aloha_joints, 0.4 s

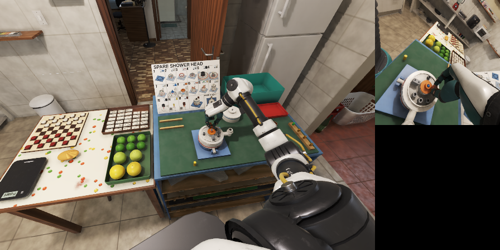R joints 22 45 88 78 -92 -61, 460 -399 140, 1 1 -100, 41 91 1, 1, tips 16 35 125, 17 58 125, 6 45 63, -10 43 56, -22 42 51. Torso joints 439. Base. Camera 62 -44 701, 59 -33 -74, -48 -87 0
[0.381, 0.785, 1.530, 1.367, -1.613, -1.060, 0.01, 0.016, 0.035, 0.125, 0.017, 0.058, 0.125, 0.006, 0.045, 0.063, -0.010, 0.043, 0.056, -0.022, 0.042, 0.051, 0.439, 0.000, 0.000, 0.000]

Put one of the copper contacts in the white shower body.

[0.385, 0.778, 1.522, 1.359, -1.615, -1.066, 0.00, 0.017, 0.044, 0.122, 0.018, 0.048, 0.122, 0.006, 0.045, 0.063, -0.010, 0.044, 0.056, -0.022, 0.042, 0.051, 0.439, 0.000, 0.000, 0.000]
